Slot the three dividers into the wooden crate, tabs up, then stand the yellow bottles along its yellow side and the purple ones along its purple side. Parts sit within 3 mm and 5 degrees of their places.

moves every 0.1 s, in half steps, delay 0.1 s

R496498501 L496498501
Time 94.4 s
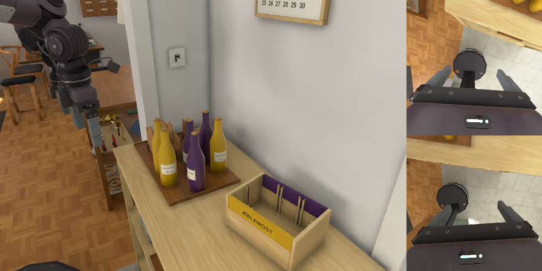C528 R428585406500600500561500421110e383497348 L382607482500600500562500421110e327487509

L474498520
L440500549
L418500566
L411498571
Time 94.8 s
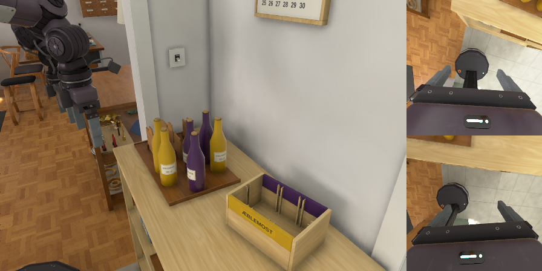C528 R428585405500600500561500421110e383497348 L374607488500600500562500421110e323486512

L434498552
L471498520
hold
L502500498
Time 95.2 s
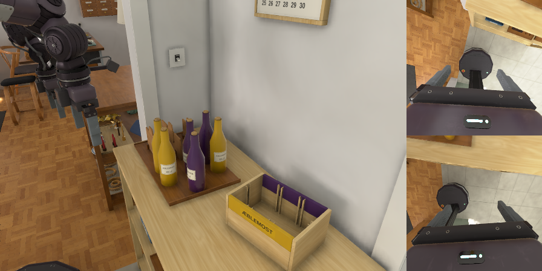C528 R428584406500600500561500421110e383497348 L363606497500600500562500421110e312483520

hold
R496494501 L496496503
R494482501e502484502 L494484503e501484496
R494466501e504468501 L494468501e503468495
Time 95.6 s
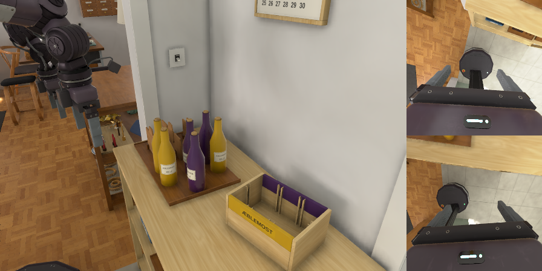C528 R428584405500600500561500421110e383496348 L364606497500600500562500421110e313483519

R496456501e505458503 L496456499e504458499
R498448500e501454504 L498448498e498456500
R498448498e501454504 L498450500e496456499
R496454501e502458502 L498456502e500460500
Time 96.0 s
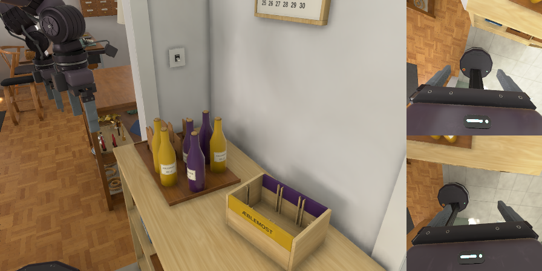C528 R428574406500600500561500421110e382488348 L364596497500600500562500421110e312474519

R496460501e505460503 L496460501e504462499
R496458501e505460503 L498458500e502460500
R498458500e505460503 L498460500e504462499
R496460501e505460503 L496460501e504462501
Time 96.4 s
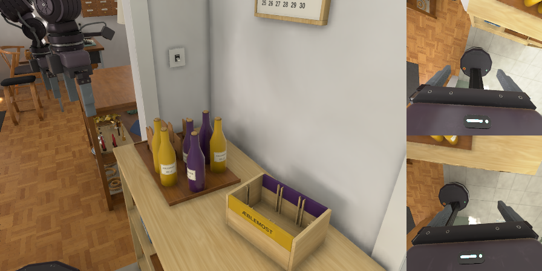C528 R428565406500600500561500421110e382479348 L364587497500600500562500421110e311465519

R496460501e504458501 L496460501e504460501
R496458501e504458501 L496458501e504460499
R496464501e506460503 L496464501e508462501
R496476499e508468503 L496478501e512472500
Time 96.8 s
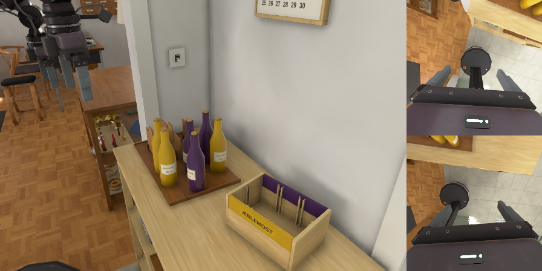C528 R428556406500600500561500421110e382470348 L364578497500600500562500421110e311456519

L498492500
hold
hold
hold
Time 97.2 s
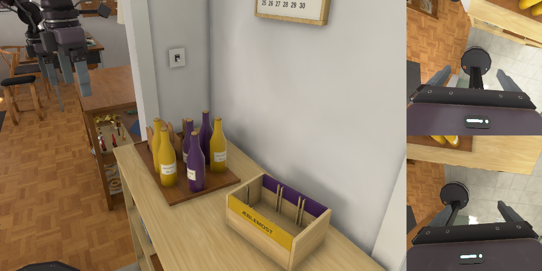C528 R428555405500600500561500421110e383466348 L364576497500600500562500421110e313452519

hold
R496496501 B501499501
B506494504
B515485509
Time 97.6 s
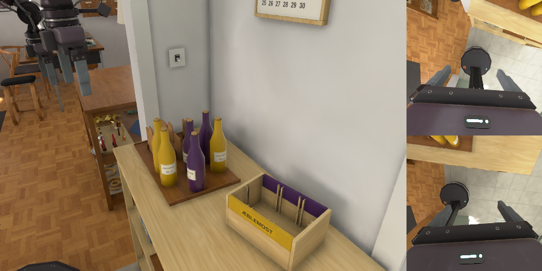C528 R428554406500600500562500421110e383466348 L364576497500600500562500421110e313452519

B524475514
B532467519
B539461522
B543458524
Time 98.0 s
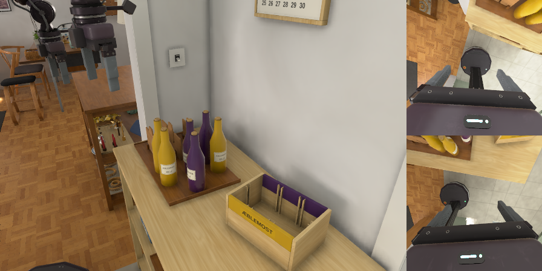C528 R445554410500600500565500424110e400466350 L376576498500600500566500424110e323452517

B544457526
B543458526
B540460524
B535465521
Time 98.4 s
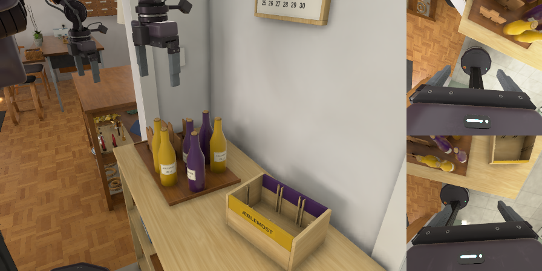C528 R475555418499600500571500430110e433466355 L399576501500600500571500430110e343452516

B529471517
B521479512
B511488507
hold
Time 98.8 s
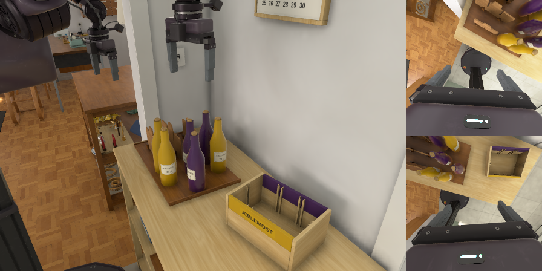C528 R492555425499600500574500433110e454466359 L412576504499600500574500433110e356452516

hold
hold
hold
hold
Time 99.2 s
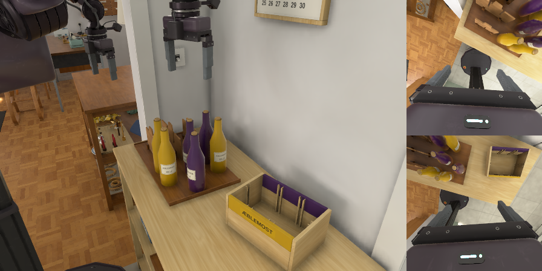C528 R489553424500600500574500433110e456466359 L410576503500600500575500433110e356452516

hold
hold
hold
hold
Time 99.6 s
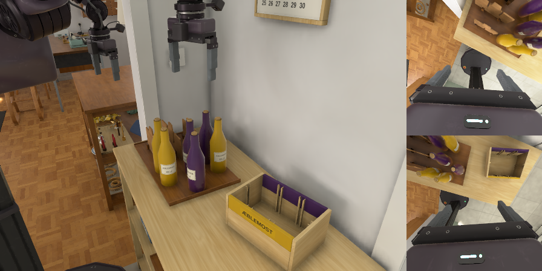C528 R492555425499600500574500433110e456466360 L412576503499600500574500433110e357452516

hold
R496498501
R502502502502500500500
R504504501504502501500
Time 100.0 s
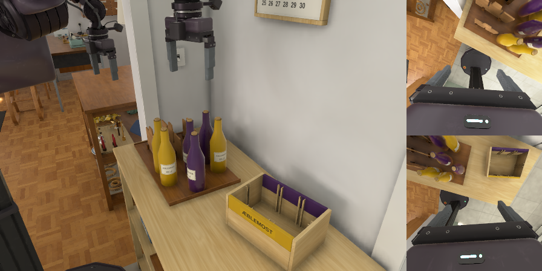C528 R491554425500600500574500433110e456466360 L411576503500600500574500433110e357452516

R505504503506502503500
R505504505511502505500e512524486
R505508507513502504500
R508512511515504506500e518540481
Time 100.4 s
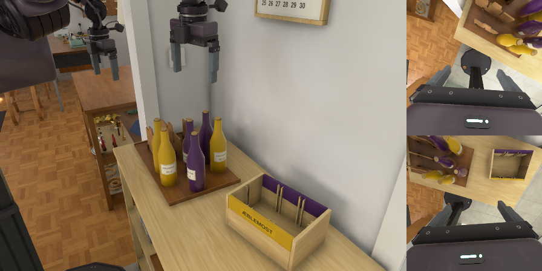C528 R493556426497600507573507432110e457469358 L412576503500600500574500433110e357452516

R510516515517504508500e521552479
R511522519519502509500e524558481
R512528525521502509500e526562482
R508532531522500511500e528566486
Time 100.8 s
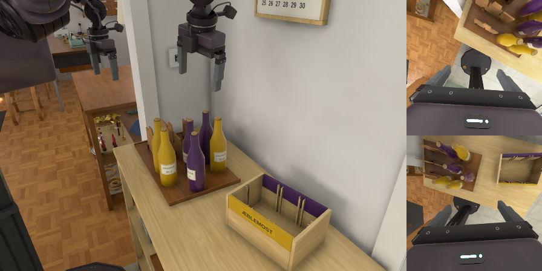C528 R496560429491597520571521433110e461480353 L412576503500600500574500433110e357452516

R505534538522498511500e534576495
R502540546522498511500e534582497
R498544555524496513500e536588509
R491546566522492513500e540586523
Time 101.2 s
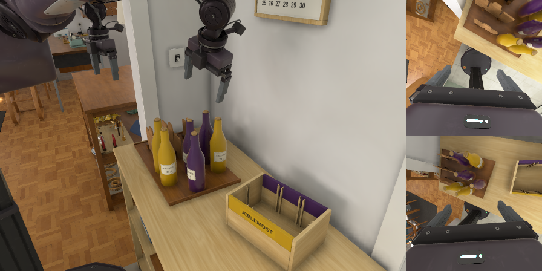C528 R498569439482591536569538438110e467496351 L412576503500600500574500433110e357452516

R482546577520488511500e543582534
R475548584518484510500e543586545
R469546593518482510500e543580559
R460542601515478506500e540568571
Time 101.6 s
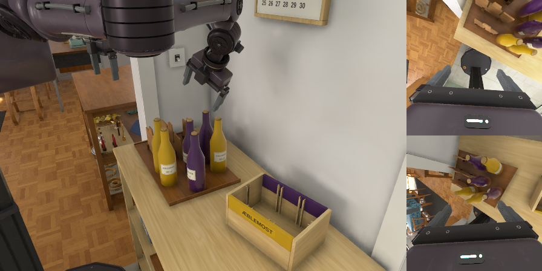C528 R494580456469583547570553453110e476514358 L412576503500600500574500433110e357452516

R452540602513474504500e540558583
R446536602510472501500e535546590
R440530603508470497500e532536601
R437526602505470493500e527526607
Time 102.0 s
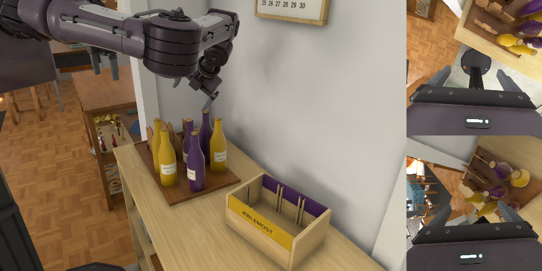C528 R484589479457577546576559473110e485527375 L412576503500600500574500433110e357452516

R437522596505468489500e521514610
R437520587502466486500e513500611
R442516579501466482500e507490610
R447514572501466478500e501480607
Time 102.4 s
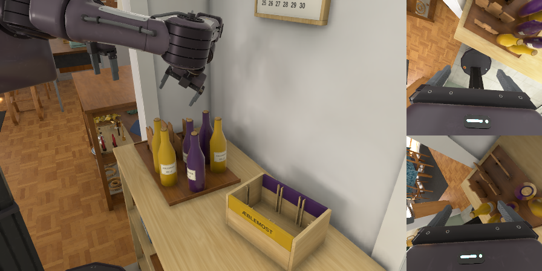C528 R471594500453580536585552495110e489530399 L412576504500600500574500433110e357452516

R455512565499468476500e494472604
R464508558498470474500e487470597
R473504550500472472500e484466589
R480502543500474470500e481462581
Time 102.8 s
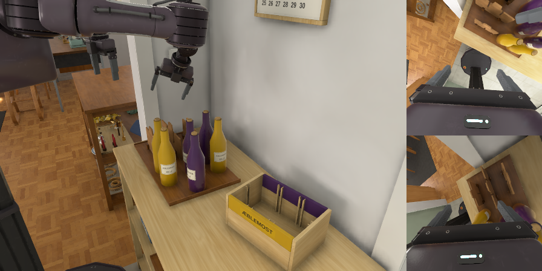C528 R462597514461589525592536517110e488524421 L412576504500600500574500433110e357452516

R489500538498476472500e476462574
R495496535498478474500e475460570
R500494530498480474500e474464560
R502492526499484476500e473468550
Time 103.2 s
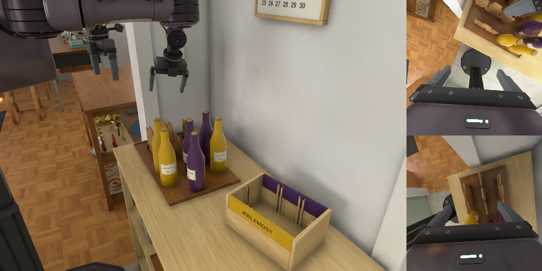C528 R461597523476595518593517533110e484516436 L411576504500600500574500433110e357452516

R503490522499486478500e478470542
R504492518499488482500e480478533
R506492511500492486500e483486525
R503492508501494490500e485488520
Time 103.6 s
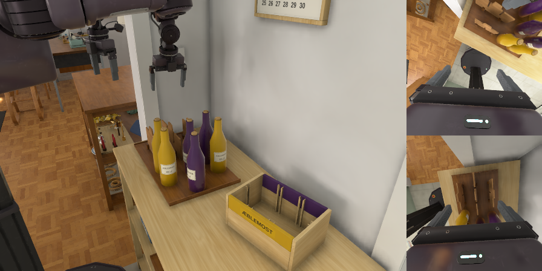C528 R462595527489598516590503543110e479509444 L411576504500600500574500433110e357452516

R501496504
R500498500
hold
hold
hold
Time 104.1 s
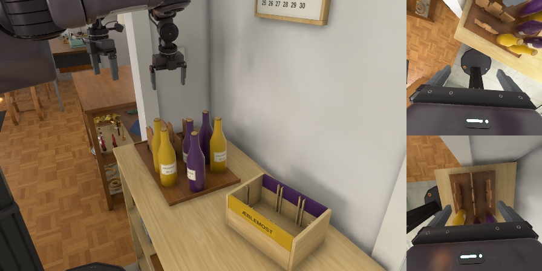C528 R463595528492598515590500544110e478508446 L411576504500600500574500433110e357452516

hold
R497498496
hold
R497496496
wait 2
R497516496498500498460 L492506497500496500500
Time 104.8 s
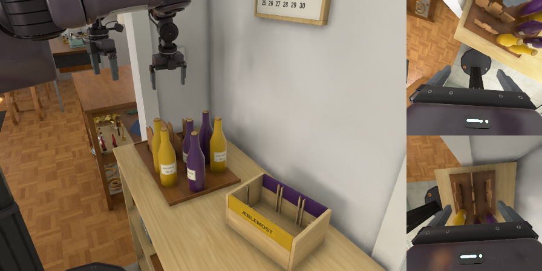C528 R463595528492598516590500544110e478508446 L411576504500600500574500433110e357452516

R495536497495500497460 L484516498500490500500
R495562495493500495460 L474524500500482500500
R495582495489500493460 L469530498500476500500
R497594494487500494460 L465534499500472500500
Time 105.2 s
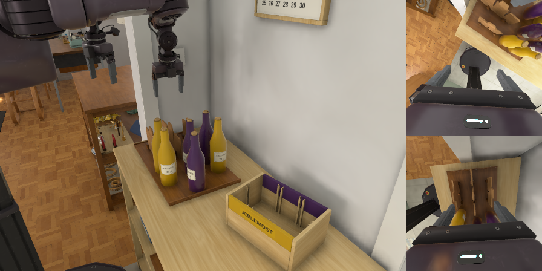C528 R462605527495599511590500544085e476511449 L408580503500600500581500441110e357453517

R495594495487500492460 L463536497500470500500e505526536
R495580493489500493467 L463536497500468500500e501538548
R495560495493500495500 L465534497500468500500e497544553
R499538494495500497500 L465534497500472500500e495546551
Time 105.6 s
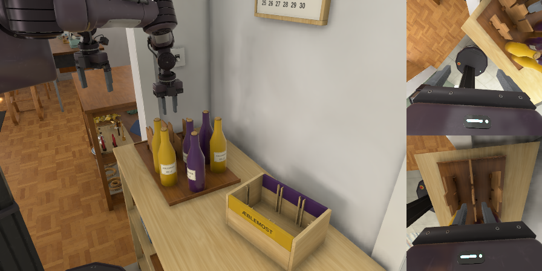C528 R462624527499600502590500544030e468522458 L400588504500600500592500462110e358459525

R499522494 L469532496502476500500e494544547
R499510496 L475524495502482500500e495538535
L483516496500488500500e493528525
L492508497500494500500e496516515
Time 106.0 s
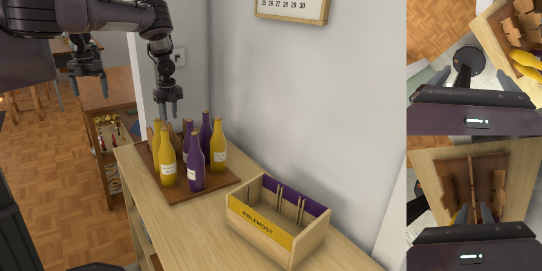C528 R462629527500600500590500544030e464525460 L394595503500600500597500477110e356468534

hold
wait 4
R499498496 L499498496
hold
hold
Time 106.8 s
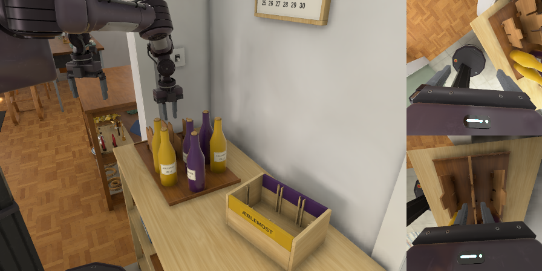C528 R462629526500600500590500544030e464525460 L394595503500600500598500479110e356470536

hold
R499512496
R499528496
R499542496
R499548496
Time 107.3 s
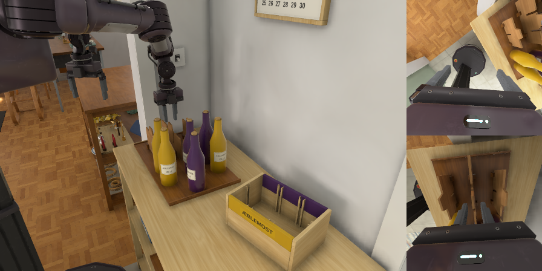C528 R462632526500600500590500544030e463527460 L394595503500600500598500479110e356470536

R499540496
R499526496
R499512496
hold
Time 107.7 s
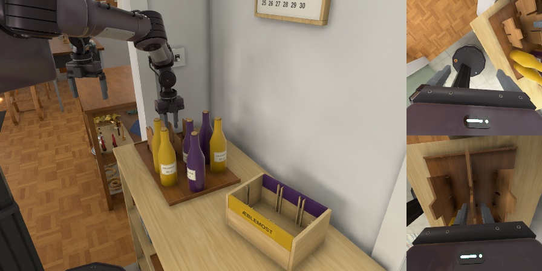C528 R462641526500600500590500544030e459533462 L394595503500600500598500479110e356470536

hold
R499498496500500500470
hold
hold
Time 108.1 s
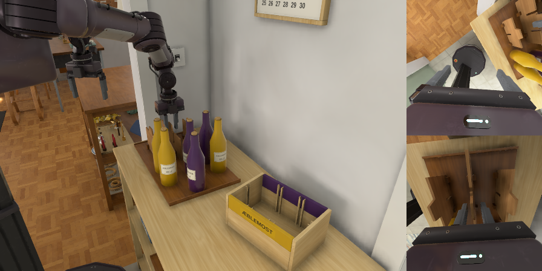C528 R462641526500600500590500544030e459533462 L394595503500600500598500479110e356470536

hold
hold
hold
hold
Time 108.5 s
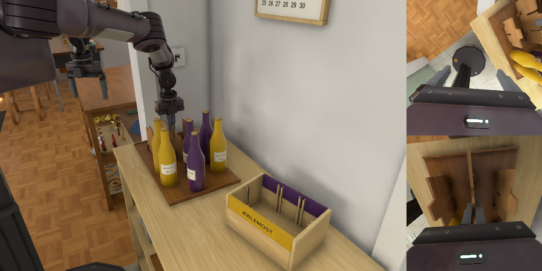C528 R462641526500600500590500545006e459533462 L394595503500600500598500479110e356470536

hold
hold
hold
R499482496500500498500
R499462496
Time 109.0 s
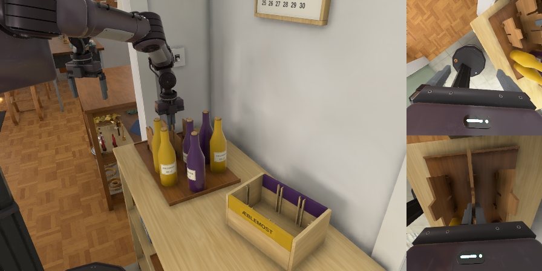C528 R462641526499600500590501545006e459534462 L393595503500600500598500479110e356470536

R501436496e523458495
R505416493e531444488
R514406486500498500500e535442479
R523406477e537446473
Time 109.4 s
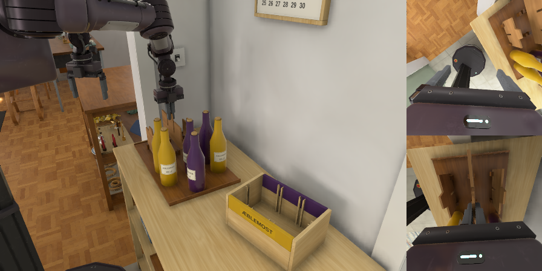C528 R463626526500600500589500545006e465525460 L394595503500600500598500479110e356470536

R525420476e529454476
R523434477502500500500e529462474
R520436473510498497500e538462454 Le500500500
R521430465515498492500e551458432
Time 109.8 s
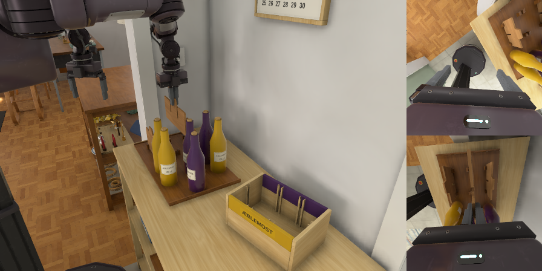C528 R468610521501600502589498545006e473514453 L394596503500600500598500479110e356470536

R526420454521498489500e553456414
R531416445522498487500e547458405
R532416443522498485500e539462400
R534420443522498485500e529466401
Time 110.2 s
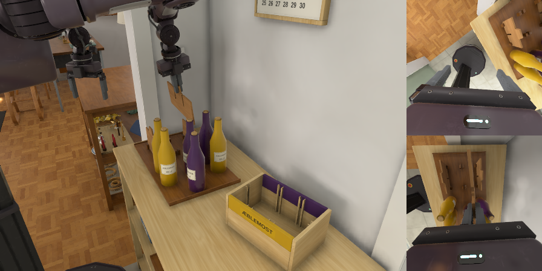C528 R475592511510598518587483545006e485504433 L394595503500600500598500479110e356470536

R536440438514498486500
R537460434506498487500
R544482425501496490500
R550500412497496490500
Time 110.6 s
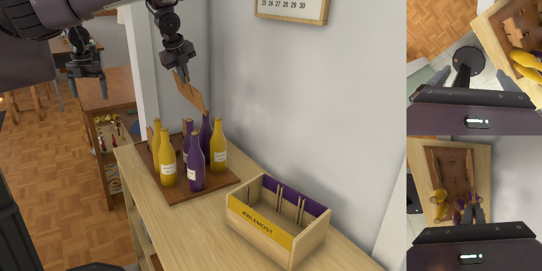C528 R483581497520594527584469545006e490499412 L394595503500600500598500479110e356470536

R551508404493496491500
R551510404491496491500e495510420
R552514408491498493500e490510429
R551518414489498495500
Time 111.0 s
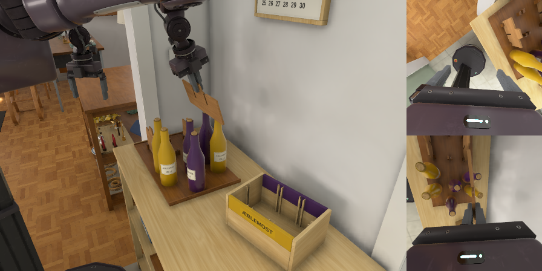C528 R495583477525594523581467549006e490501392 L394595503500600500598500479110e356470536

R544522427490496497500
R538524440490498499500
R537522444490498501500
R542518440488498504500
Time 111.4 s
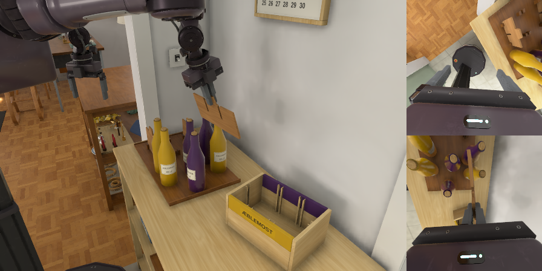C528 R505588461525595516579470553006e487505379 L394595503500600500598500479110e356470536

R549520431487496506500
R556524422487496508500
R559528419489496510500
R561528419489496510500
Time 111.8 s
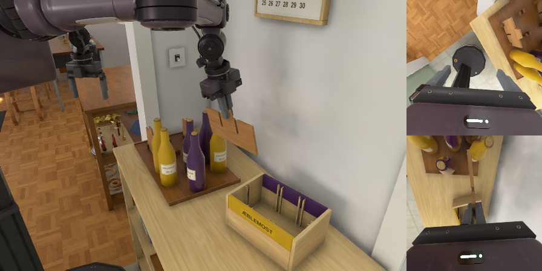C528 R517594445519598508579480558006e484508372 L394595503500600500598500479110e356470536

R559528419491496509500e495498495
R558530421493496511500e500498500
R558530423493496511500
R554532422493496511500
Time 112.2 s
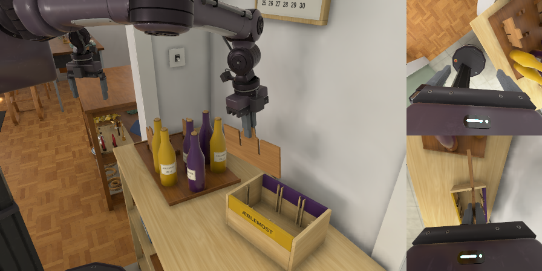C528 R531601428510599503578490561006e483509369 L394595503500600500598500479110e356470536

R554532422497498508500
R550530426499498508500
R540524440499498506500
R530516453498498502500
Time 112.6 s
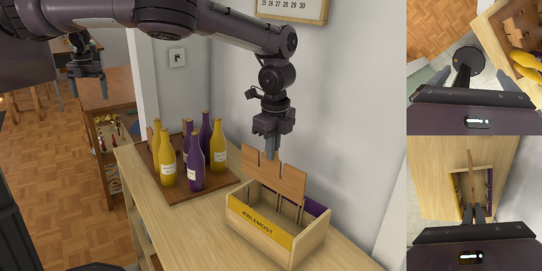C528 R543609411502600501577498563006e484511371 L394595503500600500598500479110e356470536

R520510469498498500500
R509506481
R503500492500500500500
R497498496
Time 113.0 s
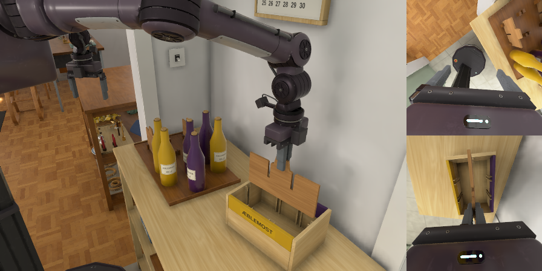C528 R548611405501600500577499564006e486512374 L394595503500600500598500479110e356470536

hold
hold
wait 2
R494496501
R492496503
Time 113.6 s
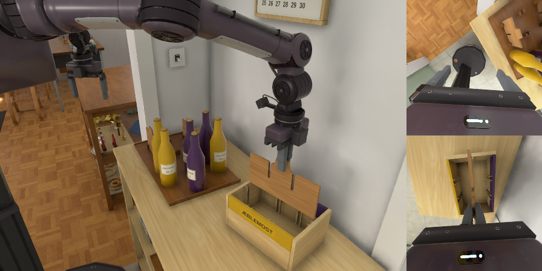C528 R548611405501600500577499564006e486512374 L394595503500600500598500479110e356470536

hold
R496496501500500502500
hold
hold
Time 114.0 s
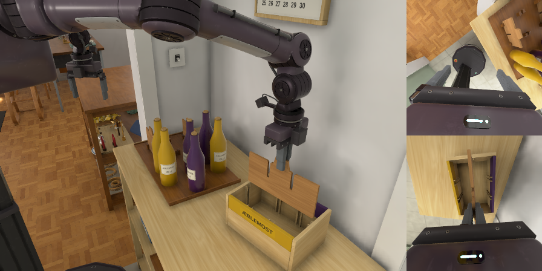C528 R547611405500600500577500564006e486512374 L394595503500600500598500479110e356470536

R494500503498500498500
R493504505495500497500
R493506507495500497500
R493508507496500499500
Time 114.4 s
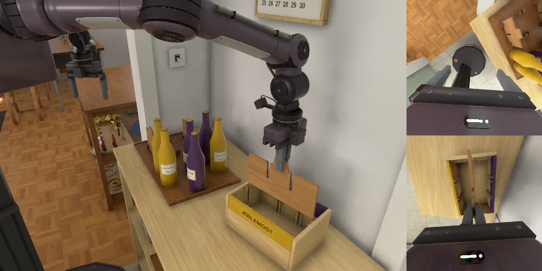C528 R547612406501600498577500564006e486512375 L394595503500600500598500479110e356470536

R493510505496498499500
R492512503495500497500
R490512503
R492510503502500500500
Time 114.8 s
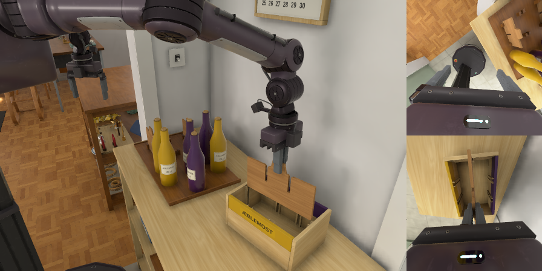C528 R546615407503600495577501564006e486512376 L394595503500600500598500479110e356470536

R494508503505500503500
R496510501507500505500
R500520498507498507500
R501530496507498505500
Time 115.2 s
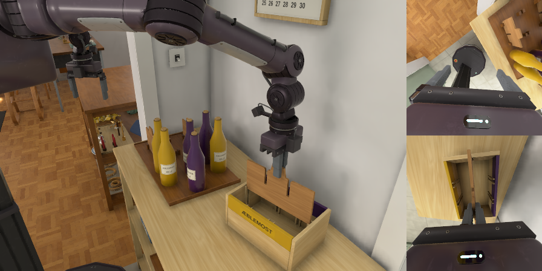C528 R546619407501600497577501564006e487513377 L394595503500600500598500479110e356470536

R499544496
R498556498
R498564498500500500500
R498564500
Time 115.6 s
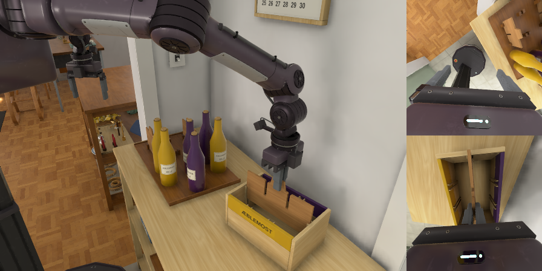C528 R547630407499600500576501565006e488518382 L394595503500600500598500479110e356470536

R496552501
R496538501
R498522500
R498510500
